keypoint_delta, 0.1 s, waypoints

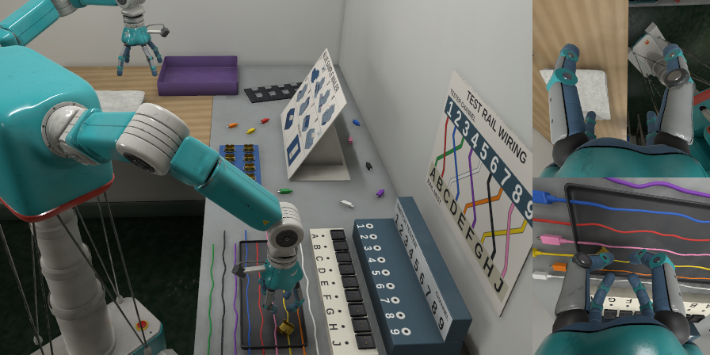R 42 814 689, 0 100 0, 58 0 82, 32, tips 0 -23 123, 23 0 123, 0 23 123, -22 0 123. L -381 594 1424, 0 100 0, 73 0 -69, 126, tips 0 73 123, 73 0 123, 0 -73 123, -73 0 123. Base. Camera 870, 1 58 82, 100 -2 0

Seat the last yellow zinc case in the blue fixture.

R508509472495501497504501502t500499500i500500500m500501500r502500499 L500500500 B499500500
